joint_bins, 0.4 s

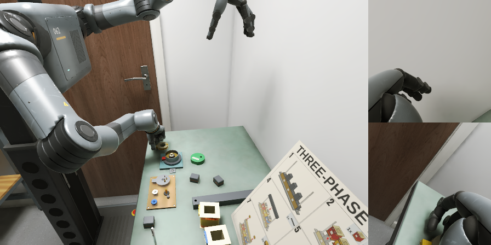R joints 33 42 -86 111 29 -35 12, 350 38 11, 0 0 -100, 22 98 0, 13, tips 17 26 107, 26 67 108, 6 44 74, -13 40 66. L joints 95 21 -50 62 -127 92 -128, 631 -109 485, 0 -1 -100, -100 0 0, 96, tips 17 13 122, 29 -106 123, 6 -107 125, -18 -107 121. Torso joints 771. Camera 450 -728 550, 4 87 -49, 100 -8 -6

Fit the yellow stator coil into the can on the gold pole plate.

129 126 125 122 126 133 130 31 128 128 128 128 127 129 128 128 129 128 128 129 128 128 128 128 128 128 128 255 128 128 128 128 128 128 128 128 128 128 128 128 128
